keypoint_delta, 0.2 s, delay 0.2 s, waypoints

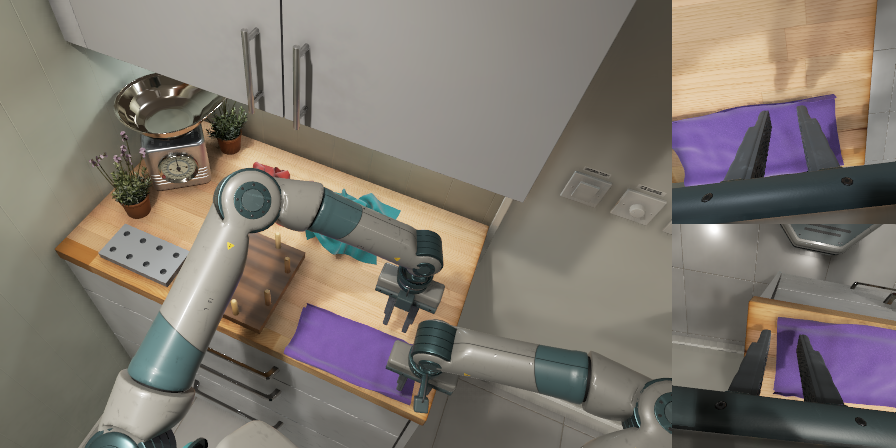R 223 1036 364, 3 100 7, -92 0 38, 33. L 199 1016 506, -4 100 -5, 92 1 -39, 33. Base. Camera 1092, 5 79 61, 100 -6 0

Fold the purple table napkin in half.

R498502499502501505499500498 L548521459497499500502500488 B500500500
